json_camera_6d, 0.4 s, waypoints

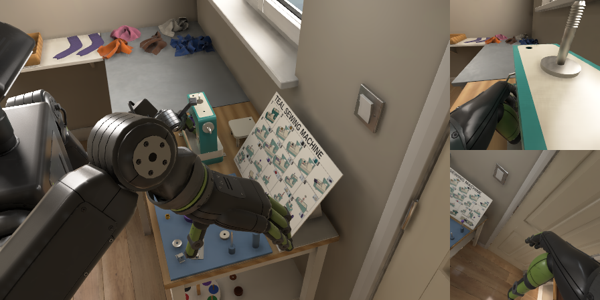R 12 119 509, 1 77 64, 96 -20 22, 96, tips 15 -12 123, 21 106 124, 4 106 125, -13 107 122, -28 104 102. L -112 -83 1451, 54 43 72, 42 60 -67, 15, tips 17 -25 106, 17 -66 108, 7 -44 64, -10 -42 56, -22 -42 51. Base. Camera 930, -1 -77 -64
{"right": {"position": [0.012, 0.119, 0.509], "rotation": [-0.294, -0.613, 0.733, 0.956, -0.197, 0.219], "gripper": 0.096, "thumb": [0.015, -0.012, 0.123], "index": [0.021, 0.106, 0.124], "middle": [0.004, 0.106, 0.125], "ring": [-0.013, 0.107, 0.122], "little": [-0.028, 0.104, 0.102]}, "left": {"position": [-0.112, -0.083, 1.451], "rotation": [0.725, -0.673, -0.148, 0.424, 0.605, -0.674], "gripper": 0.015, "thumb": [0.017, -0.025, 0.106], "index": [0.017, -0.066, 0.108], "middle": [0.007, -0.044, 0.064], "ring": [-0.010, -0.042, 0.056], "little": [-0.022, -0.042, 0.051]}, "base": [0.000, 0.000, 0.000]}

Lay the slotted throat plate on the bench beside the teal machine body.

{"right": {"position": [0.011, 0.119, 0.509], "rotation": [-0.294, -0.613, 0.733, 0.956, -0.198, 0.218], "gripper": 0.096, "thumb": [0.015, -0.012, 0.123], "index": [0.021, 0.106, 0.124], "middle": [0.004, 0.106, 0.125], "ring": [-0.013, 0.107, 0.122], "little": [-0.028, 0.104, 0.102]}, "left": {"position": [-0.143, -0.047, 1.387], "rotation": [0.810, -0.518, -0.275, 0.202, 0.687, -0.698], "gripper": 0.027, "thumb": [0.016, -0.017, 0.107], "index": [0.016, -0.077, 0.108], "middle": [0.007, -0.043, 0.073], "ring": [-0.010, -0.042, 0.062], "little": [-0.021, -0.039, 0.057]}, "base": [0.000, 0.000, 0.000]}
